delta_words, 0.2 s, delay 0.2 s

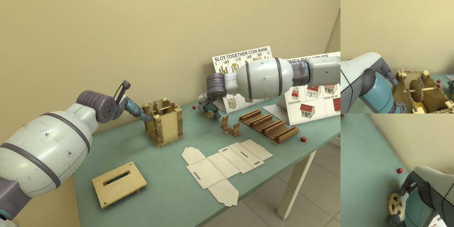R 184 506 839, 38 91 18, -42 0 91, 31, tips 23 22 137, 24 94 139, 9 54 88. L -132 383 658, 61 71 35, 49 0 -87, 29, tips 21 -24 153, 22 -92 155, 9 -54 93. Base. Camera 517, -3 51 86, 100 6 0

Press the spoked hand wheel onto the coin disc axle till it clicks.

R up 3 close 15t501503500i500497499m500501497 L right 0 open 1t500500500i499501500m500500499 B500500500
